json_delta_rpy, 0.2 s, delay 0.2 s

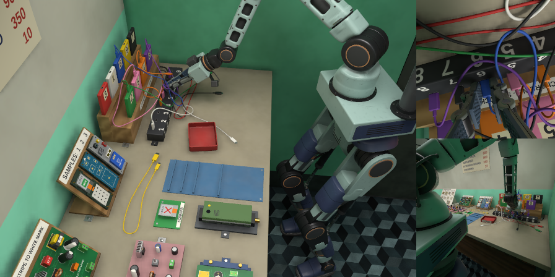R 594 -329 62, 75 -23 -62, 29 96 1, 15. Base. Camera 676 949 1044, -13 -69 -71, -98 18 0

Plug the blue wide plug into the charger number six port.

{"arm": {"grip": 0.00}}
